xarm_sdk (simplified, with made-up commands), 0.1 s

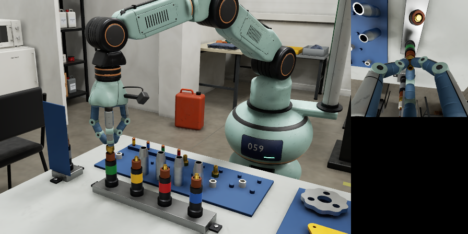R 579 -301 145, 0 0 -100, 87 -49 0, 6, tips 0 -10 146, 11 5 146, -9 7 146. Base. Camera 1252 136 469, -88 -35 -32, -37 93 2
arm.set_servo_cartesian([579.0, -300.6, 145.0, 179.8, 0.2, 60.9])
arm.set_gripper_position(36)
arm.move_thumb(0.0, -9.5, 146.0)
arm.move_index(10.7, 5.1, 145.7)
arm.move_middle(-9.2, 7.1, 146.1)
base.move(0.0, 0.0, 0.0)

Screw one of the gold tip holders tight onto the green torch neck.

arm.set_servo_cartesian([579.0, -300.5, 145.0, 180.1, -0.3, 31.6])
arm.set_gripper_position(0)
arm.move_thumb(1.0, -0.7, 141.4)
arm.move_index(-4.9, 1.9, 137.6)
arm.move_middle(1.1, -3.6, 138.5)
base.move(-0.2, 0.0, 0.0)
